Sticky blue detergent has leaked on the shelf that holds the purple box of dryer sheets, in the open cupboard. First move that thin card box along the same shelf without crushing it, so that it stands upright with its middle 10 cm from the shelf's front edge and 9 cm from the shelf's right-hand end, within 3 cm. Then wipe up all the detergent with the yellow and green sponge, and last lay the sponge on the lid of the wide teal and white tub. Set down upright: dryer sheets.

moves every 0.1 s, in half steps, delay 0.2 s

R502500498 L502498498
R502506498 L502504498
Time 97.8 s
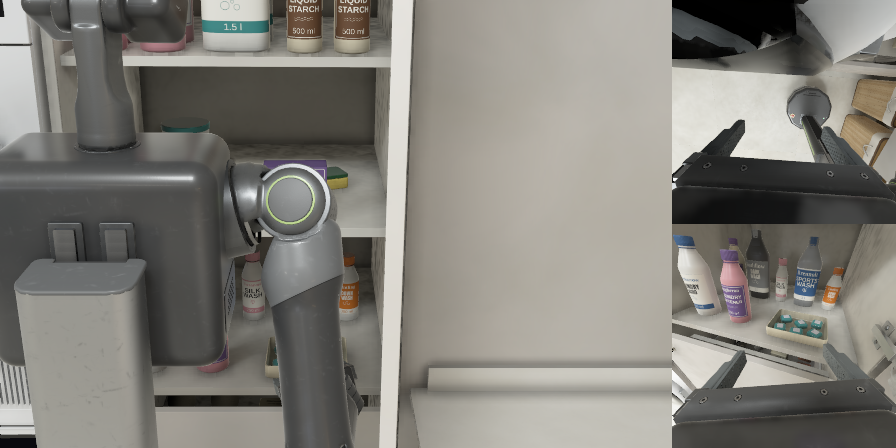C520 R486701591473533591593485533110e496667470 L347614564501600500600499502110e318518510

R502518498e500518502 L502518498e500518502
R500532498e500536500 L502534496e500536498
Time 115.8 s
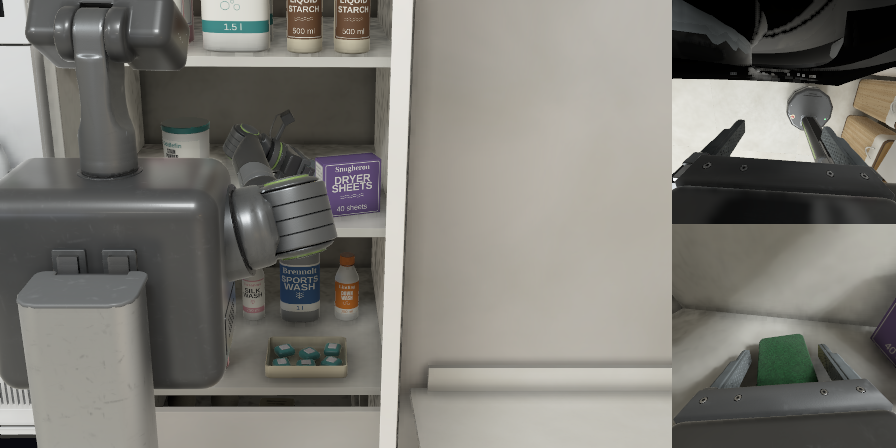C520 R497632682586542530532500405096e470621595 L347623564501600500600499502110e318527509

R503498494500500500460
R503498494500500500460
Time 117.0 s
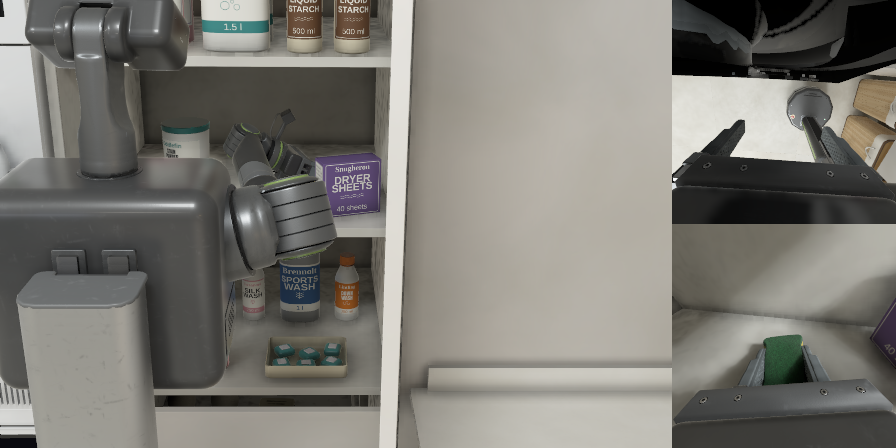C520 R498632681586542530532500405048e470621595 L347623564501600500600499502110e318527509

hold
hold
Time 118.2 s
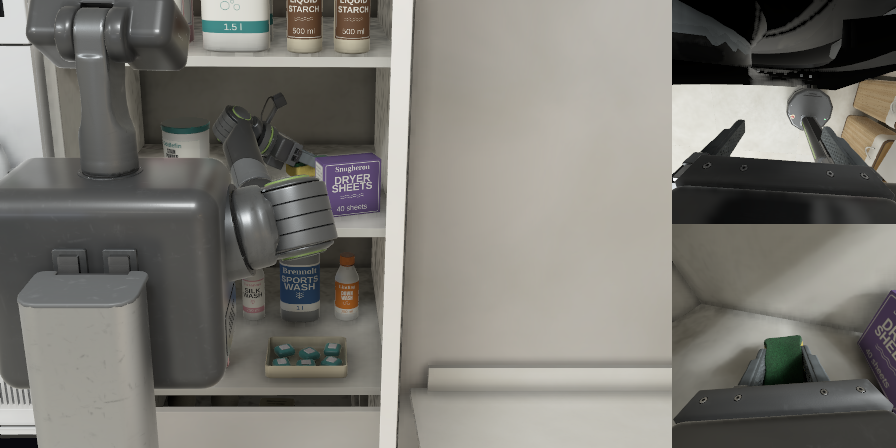C520 R487622676577549540546499411047e467628592 L347623564501600500600499502110e317527509

R472490461500468504500
R490506463504468500500
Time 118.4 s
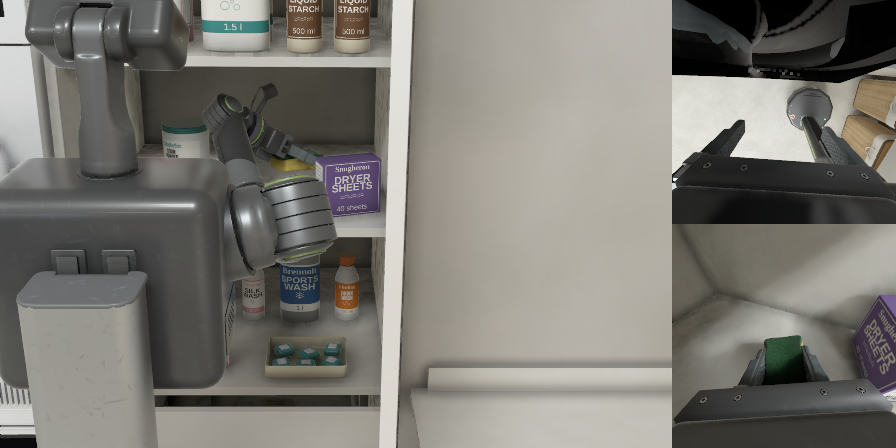C520 R481618671570552548557500418047e465632590 L346623564501600500600499502110e318527509

R500514462506468495500
R502516462506468495500
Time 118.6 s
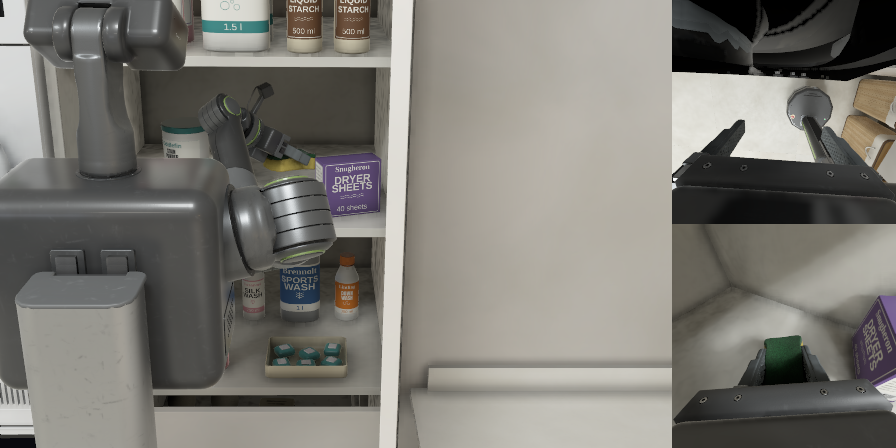C520 R479619667563552557567501425047e465639585 L346623564501600500600499502110e318527509

R500514462506468495500
R498514460508468495500
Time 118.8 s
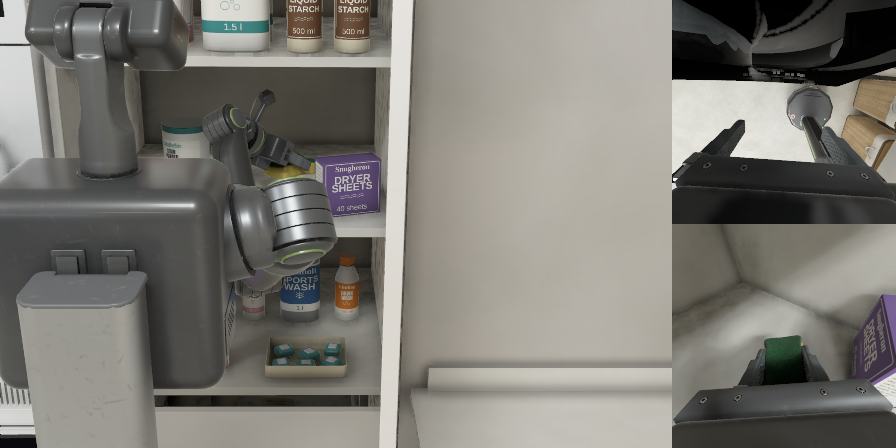C520 R479621663557550566575501434047e465647580 L347623564501600500600499502110e318527509

R498514460508468495500
R500514464506470495500
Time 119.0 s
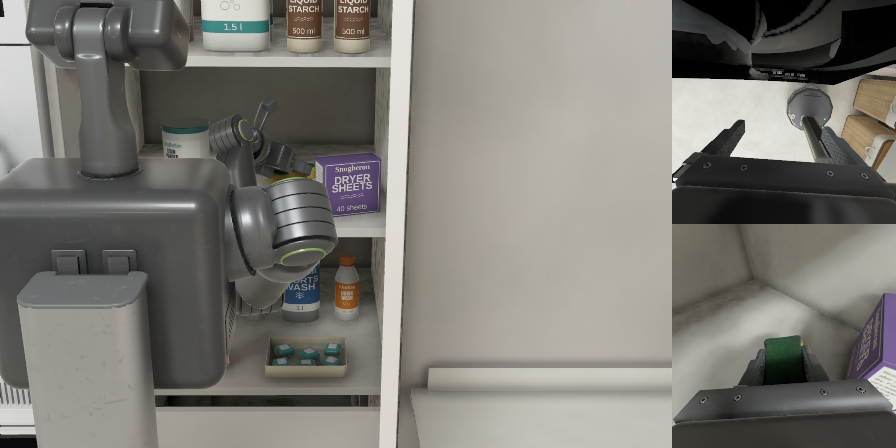C520 R479622659549547574583501444047e465654575 L347623564501600500600499502110e318527509

R501514470504474496500
R505520473504482498500
